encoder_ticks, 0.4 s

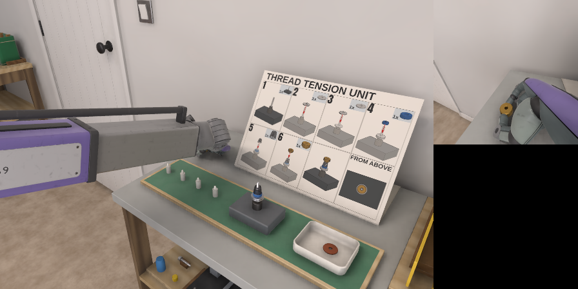R joints -4 74 232 51 -47 -22, 813 205 5, -13 60 -79, 98 21 0, 4, tips 18 30 104, 18 64 105, 7 33 70, -8 28 64, -17 31 56. Torso joints 651. Base. Camera 239 -523 531, 58 66 -48, 74 -67 -3
2002,2889,232,2634,1509,1794,4,18,30,104,18,64,105,7,33,70,-8,28,64,-17,31,56,651,0,0,2048

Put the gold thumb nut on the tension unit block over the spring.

2002,2883,234,2637,1513,1788,0,18,35,101,19,57,101,7,32,71,-8,29,64,-16,31,57,651,0,0,2048
